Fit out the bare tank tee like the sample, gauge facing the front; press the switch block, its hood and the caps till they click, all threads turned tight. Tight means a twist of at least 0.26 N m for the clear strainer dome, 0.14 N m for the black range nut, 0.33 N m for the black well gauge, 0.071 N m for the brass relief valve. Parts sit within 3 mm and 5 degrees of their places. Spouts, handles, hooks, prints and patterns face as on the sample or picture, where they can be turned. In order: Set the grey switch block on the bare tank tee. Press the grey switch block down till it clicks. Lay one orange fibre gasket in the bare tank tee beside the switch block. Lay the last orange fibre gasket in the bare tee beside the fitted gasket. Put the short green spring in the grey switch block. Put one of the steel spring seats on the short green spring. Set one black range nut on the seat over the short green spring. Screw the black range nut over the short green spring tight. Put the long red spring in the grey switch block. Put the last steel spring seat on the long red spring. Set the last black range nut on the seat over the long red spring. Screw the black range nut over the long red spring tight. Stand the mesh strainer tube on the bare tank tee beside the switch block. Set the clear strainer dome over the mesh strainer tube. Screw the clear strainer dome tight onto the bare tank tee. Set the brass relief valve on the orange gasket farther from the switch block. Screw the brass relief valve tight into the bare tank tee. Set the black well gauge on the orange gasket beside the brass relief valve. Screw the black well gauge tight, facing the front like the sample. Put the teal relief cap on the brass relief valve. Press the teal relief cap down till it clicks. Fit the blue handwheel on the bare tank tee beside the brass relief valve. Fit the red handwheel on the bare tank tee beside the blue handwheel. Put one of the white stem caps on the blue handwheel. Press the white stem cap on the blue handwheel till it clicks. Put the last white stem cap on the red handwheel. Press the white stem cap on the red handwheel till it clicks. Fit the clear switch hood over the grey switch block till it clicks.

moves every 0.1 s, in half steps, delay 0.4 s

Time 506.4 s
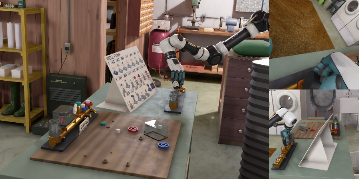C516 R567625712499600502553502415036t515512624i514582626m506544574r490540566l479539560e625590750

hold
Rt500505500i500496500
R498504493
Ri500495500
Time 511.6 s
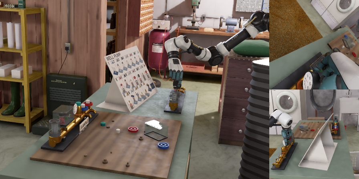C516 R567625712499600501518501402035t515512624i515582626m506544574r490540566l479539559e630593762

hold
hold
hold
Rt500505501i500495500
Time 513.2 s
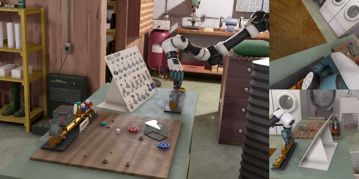C516 R567625712499600501523501403026t515518624i515575625m506544571r490540563l479540557e628592759

R498512489499604502500
R496512488499606504500m500500497r500501498l500501498
R495510490500608504500
R497510490500610504500
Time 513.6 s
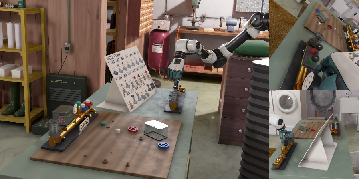C516 R567625712499600501462500407026t514518624i514575625m507544568r490540560l479540555e638598772

R497510492501612503500m500501498r499501499l500501499
R498508493501614503500
R498508495503614503500
R500508496503616503500r500501499l500500499
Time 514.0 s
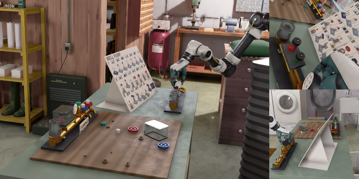C516 R567625712499600501406499465026t513518624i514575625m507544565r490541558l479541552e649610758

R500506496501616503500
R500506494501600503500
R500506494502560501500
R500506494502522501500
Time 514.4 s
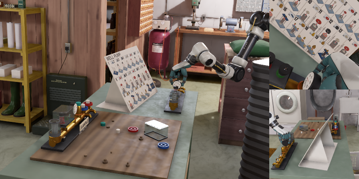C516 R567625712499600502405498532026t513519624i514575625m507545563r490541557l478542552e655612732

hold
hold
Rt502518497i503479496r500501500
R498506493501498498500t500503500i501496500r500501500
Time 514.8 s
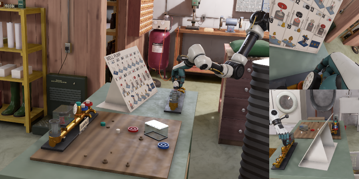C516 R567625712499600503443497582026t513519624i514576625m507545563r490542556l478542551e649606719

R498506493501492498500t500498500i500502500r500499500
R498506495500480500500t500496500i500503500r500499500
R500508496500446500500t500492500i500506500m500500502r500499501l500499501
R499508497501414498500i501505499m500499506r500498503
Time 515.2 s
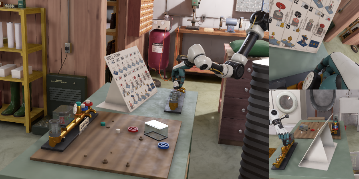C516 R567625712498600503444497583026t514519624i514576626m507545563r490542556l478542551e649605719

R499508497501394498500t501497500i501502499r500499506l501498505
R498506495501390498500i501499500m500500506l501499504
R497508492500390500500m500500506r500500503l501499506
R495508490500390500500r500500502
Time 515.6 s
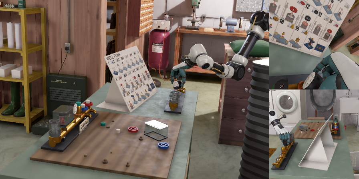C516 R567625711498600502425497566035t514513624i513582626m507545564r490541557l478541551e651608722

R498508489501388498500r500500502l500499503
R500508489501388498500r500500502l500500502
R499508491501390498500r500500502
R499506491499392497500r500500502
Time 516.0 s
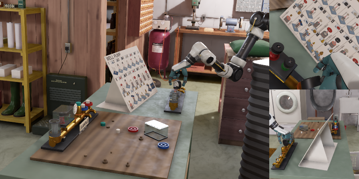C516 R567626712498600502400498496036t515512624i515582626m507544572r490540562l479540557e654613740

R497506492500398496500m500500501
R496506494500402496500
R495506496501404496500
R496504499501402496500
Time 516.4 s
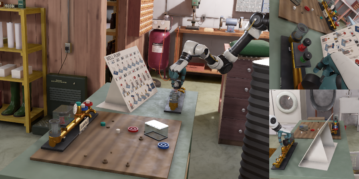C516 R567626711498600501432499427036t515512624i515582626m507544574r490540565l478539559e646606765

R497504497501398496500
R500504496501394496500
R501504492499406497500
R503504493499446497500
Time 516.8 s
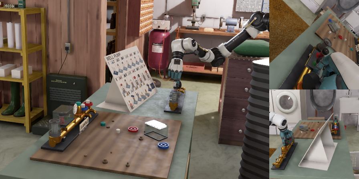C516 R567626711499600501484501401036t515512624i515582626m507544574r490540566l478539560e635596769

hold
hold
hold
hold
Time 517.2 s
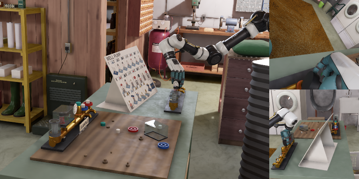C516 R567625711500600500555500416036t515512624i515582626m507544575r490540566l478539560e625590752

hold
Rt500505500i500495500
hold
R500504496t500505500i500495500
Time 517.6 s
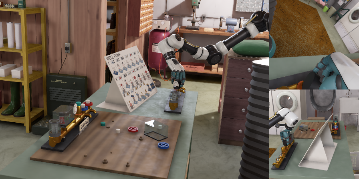C516 R567625712500600500557500418036t515512624i515582626m507544575r490540566l478539560e624589750

Rt500499500i500494500
Ri500494500
R500506494502508501500t501505500i501493499m500500499
R498506495502544501500t501518497i502482496m500500497r500500498l500500498
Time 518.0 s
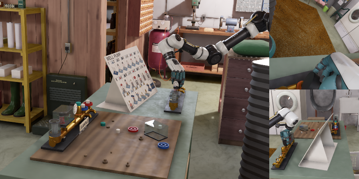C516 R567625712500600500557500418030t515515624i515578626m507544575r490540566l478539560e624589750

R499508497502582501500t503530493i504472491r500500497l501500497
R500508496500602500500t503531492i504470490m500500497
R501510492499604502500t503532492i505467489m500500497r500500497l501501497
R500512489499602502500t503531492m500500497r500500497
R501512487499598502500t504531492i503467489m500500497l500500498
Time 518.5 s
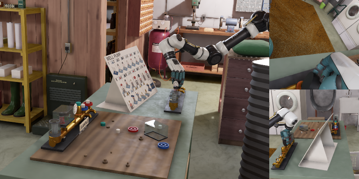C516 R567625711500600501547501412028t515516624i515574626m507544573r490540565l478539559e626591753

R501512486499598502500t507530492m500500497r500500497l500500498
R501512487499602502500
R498512489499606504500t508531491m500500497r500501497l500501498
R497512490499610504500
